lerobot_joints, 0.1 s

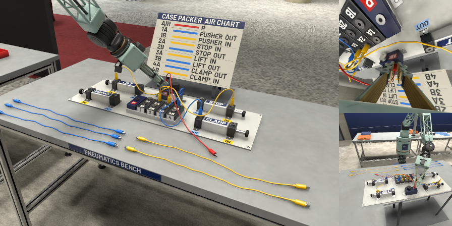R joints 6 60 79 -86 23 111, 1141 -248 86, 55 -46 -70, 64 77 0, 12. Torso joints 167. Camera 128 -725 567, 80 34 -49, 41 -91 3
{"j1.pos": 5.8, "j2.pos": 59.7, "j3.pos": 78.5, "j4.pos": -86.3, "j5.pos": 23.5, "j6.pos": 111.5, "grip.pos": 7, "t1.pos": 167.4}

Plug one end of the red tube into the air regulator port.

{"j1.pos": 5.8, "j2.pos": 59.8, "j3.pos": 78.1, "j4.pos": -84.3, "j5.pos": 23.5, "j6.pos": 109.4, "grip.pos": 15, "t1.pos": 167.5}
